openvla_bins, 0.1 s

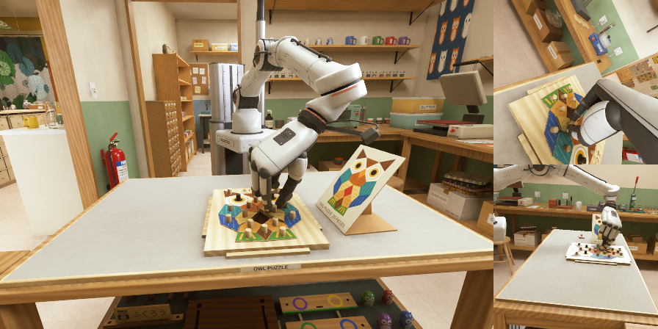R 61 93 538, -6 84 54, -91 18 -37, 2, tips 21 47 177, 23 77 179, 9 63 92, -14 60 82, -31 58 75. Base. Camera 1119, -1 -96 -27

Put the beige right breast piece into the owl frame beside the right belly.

128 128 128 123 127 129 0 128 128 128 128 128 128 128 128 128 128 128 128 128 128 128 128 128 128
